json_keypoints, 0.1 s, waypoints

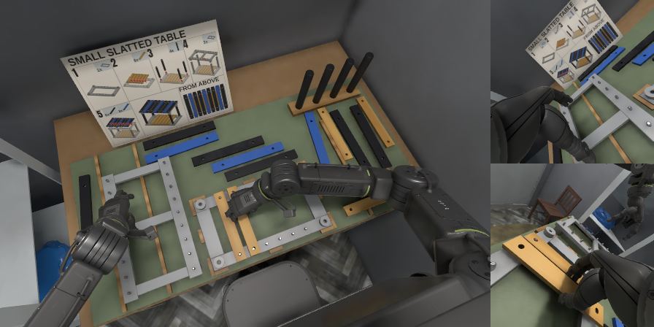R 374 41 50, 0 12 -99, 0 99 12, 24, tips 13 19 105, 21 56 106, 6 56 105, -9 36 47, -19 35 43. L 439 297 160, 0 0 -100, -100 0 0, 81, tips 13 11 103, 20 -89 104, 6 -89 105, -8 -34 55, -18 -33 50. Base. Camera 211 103 847, 35 -15 -92, -35 -94 2
{"right": {"points": [373.8, 27.1, 169.2, 373.8, 19.0, 47.5, 373.9, 63.2, 52.6], "thumb": [12.8, 18.6, 104.9], "index": [20.7, 55.6, 105.9], "middle": [5.8, 55.7, 105.1], "ring": [-8.9, 35.8, 47.1], "little": [-18.6, 35.4, 42.5]}, "left": {"points": [439.8, 297.7, 279.8, 389.2, 297.5, 159.9, 489.8, 297.5, 159.6], "thumb": [12.7, 10.6, 103.2], "index": [19.7, -88.9, 104.3], "middle": [5.5, -89.4, 105.3], "ring": [-8.4, -33.7, 55.4], "little": [-17.7, -32.7, 50.0]}, "base": [0.0, 0.0, 0.000]}

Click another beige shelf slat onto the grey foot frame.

{"right": {"points": [373.7, 27.0, 169.0, 373.6, 26.2, 48.1, 373.7, 55.7, 51.5], "thumb": [14.6, 37.3, 100.3], "index": [19.1, 46.0, 103.2], "middle": [4.9, 46.7, 101.7], "ring": [-8.1, 35.1, 47.9], "little": [-18.3, 35.5, 42.3]}, "left": {"points": [442.2, 293.8, 278.4, 391.7, 292.8, 158.5, 492.3, 292.1, 158.3], "thumb": [12.6, 7.9, 103.8], "index": [19.7, -85.0, 104.8], "middle": [5.6, -86.5, 105.3], "ring": [-8.2, -33.6, 56.2], "little": [-18.1, -32.7, 50.7]}, "base": [-0.1, -0.2, 0.000]}
